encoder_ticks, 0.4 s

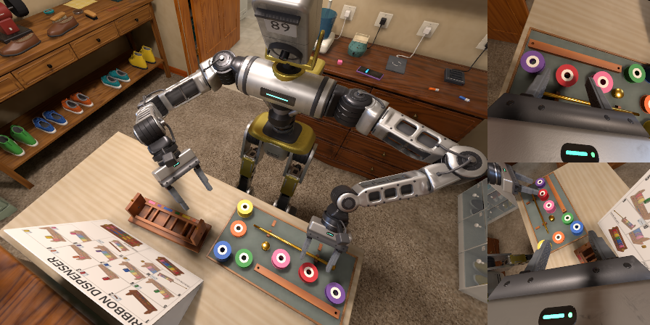R joints 64 39 -46 104 -90 77 -19, 481 -70 234, 20 68 -71, 96 -28 0, 72. L joints 89 77 -112 131 -147 57 76, 440 296 86, 66 2 -75, 3 -100 0, 68. Torso joints 446. Base. Camera 688 178 799, -53 -27 -81, -47 88 1
2773,2496,1523,3228,1022,2923,1831,72,3062,2926,778,3537,374,2693,2918,68,446,0,0,2048

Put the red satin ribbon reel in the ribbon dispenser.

2772,2497,1523,3230,1021,2922,1832,72,3027,2856,738,3450,306,2645,2986,68,446,0,0,2048
